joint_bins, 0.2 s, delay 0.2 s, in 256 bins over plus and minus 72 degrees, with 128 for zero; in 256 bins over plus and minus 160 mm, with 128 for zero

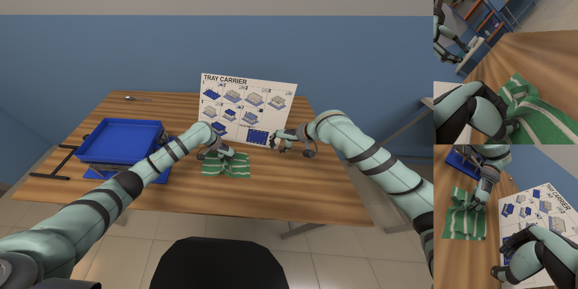R joints 39 56 -27 111 89 -81 23, 496 -202 131, 0 0 -100, 70 71 0, 25, tips 13 21 104, 18 58 105, 3 58 106. L joints 50 19 -40 79 92 -84 -21, 486 -12 27, 0 -2 -100, -1 100 -2, 0, tips 13 -23 104, 17 -35 103, 5 -35 104. Torso joints 243. Base. Head 4 44. Camera 141 5 582, 62 5 -78, 7 -100 -1

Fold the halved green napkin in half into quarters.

128 128 128 128 128 128 128 77 128 128 128 128 128 128 128 128 128 130 130 128 131 130 126 132 0 128 128 128 128 128 128 128 128 128 128 128 128 128 128 128
